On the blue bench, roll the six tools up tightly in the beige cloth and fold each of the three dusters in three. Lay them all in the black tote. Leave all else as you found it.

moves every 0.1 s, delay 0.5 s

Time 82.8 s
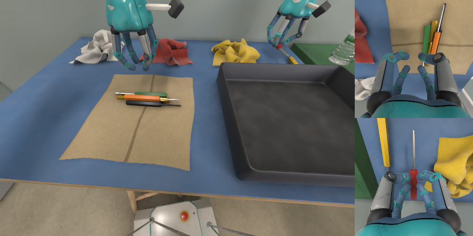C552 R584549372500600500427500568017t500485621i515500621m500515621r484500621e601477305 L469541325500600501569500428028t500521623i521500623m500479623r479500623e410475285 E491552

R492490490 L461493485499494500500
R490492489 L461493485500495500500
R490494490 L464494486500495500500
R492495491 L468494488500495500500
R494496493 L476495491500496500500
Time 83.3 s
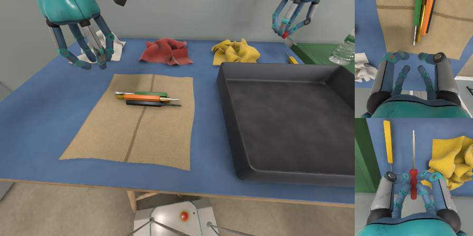C552 R582542371500600500427500568017t500484621i515500621m500515621r484500621e605471304 L450538317500600501576500435029t500521623i521500623m500479623r479500623e389472276 E491552

R496497495 L483496493
R498497497 L491497496
R499498498
hold
hold
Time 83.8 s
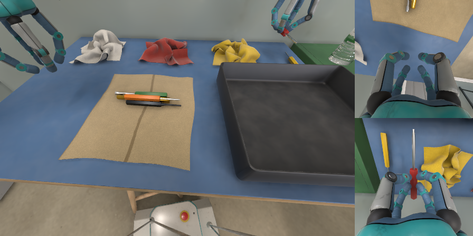C552 R579539368500600500429500570016t500486621i515500622m500515621r484500621e608469304 L430535316500600501581500441029t500521623i521500623m500479623r479500623e374469271 E491552

R494498496500496499500 L500499499
R487498493500492499500
R479498489500488500500
R473498486500484501500
R471498485501482500500e495496503 L500498499500499500500
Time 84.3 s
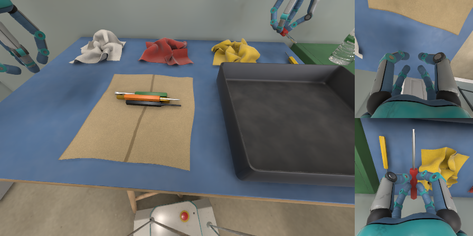C552 R576538365500600500427500569016t500486621i515500622m500515621r484500621e608469302 L427535308500600500583500444029t500521623i521500623m500479623r479500623e373468262 E491552

R470498485501482500500
R470498485500483500500 L500499499
R471499484500483500500
R471498485500483500500t500513493i476500484
R470498485500483501500
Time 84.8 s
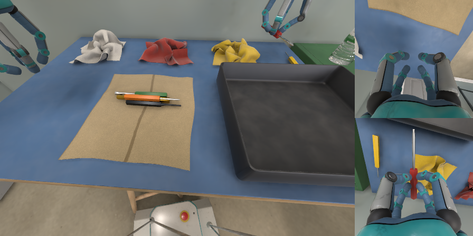C552 R565538359500600500412500548016t500486621i515500622m500515621r484500621e607468303 L427535308500600500583500445029t500521623i521500623m500479623r479500623e373468262 E491552

R471498485500483501500
R471499485500482500500
R471499485500482500500
R471499485500483500500e483499507
R471498485500483500500
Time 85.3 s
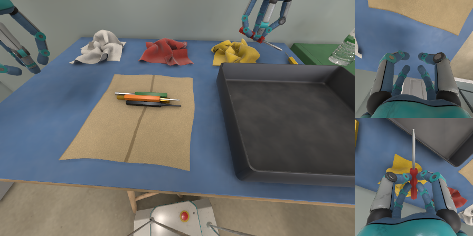C552 R550539352500600500402500520017t500486621i515500622m500515621r484500621e602469306 L427535308500600500583500445029t500521623i521500623m500479623r479500623e373468262 E491552

R471498485500483500500
R468498484500485500500
R465500483500486500500
R461501482500487501500
R458502481500489501500
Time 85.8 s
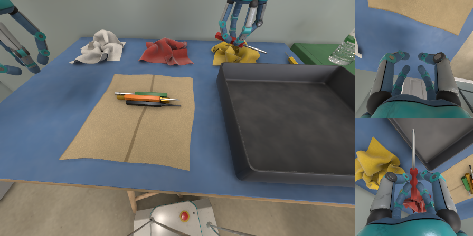C552 R533539344500600500401500487017t500486621i515500622m500515621r484500621e593469309 L427535308500600500583500445029t500521623i521500623m500479623r479500623e373468262 E491552

R457502481500489500500
R457502481500489500500e463501502
R458502480500489500500
R458502481501489500500
R459502481501488501500
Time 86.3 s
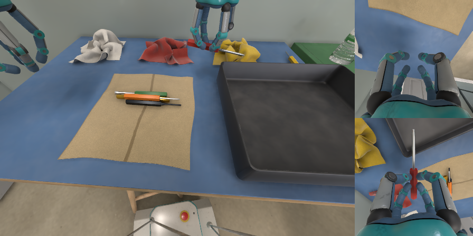C552 R514539335500600500408500460017t500486621i515500622m500515621r484500621e578471312 L427534308500600500583500445029t500521623i521500623m500479623r479500623e373467262 E491552

R462503482500489501500
R471511486500492500500
R481519491500496500500
R491521496
R498517498
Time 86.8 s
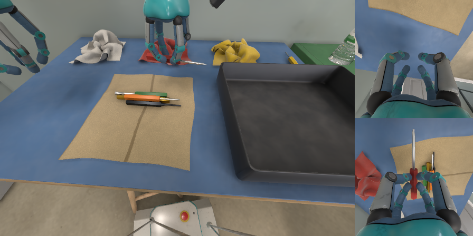C552 R490541324500600500419500441017t500486621i515500622m500515621r484500621e557473311 L427535308500600500583500445029t500521623i521500623m500479623r479500623e373468262 E491552

R500509499i475500483r523500485
R500502499
hold
hold
R500499499
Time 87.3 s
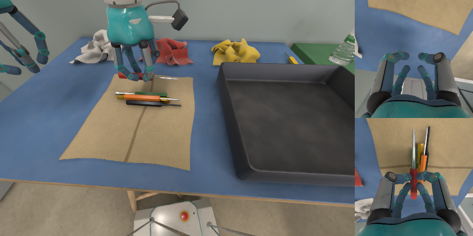C552 R478551319500600500425500433017t500486621i515500622m500515621r484500621e547480308 L427535308500600500583500445029t500521623i521500623m500479623r479500623e373468262 E491552

R500500499
R501502498
R501503497
R501503497
R500503498
R500502498
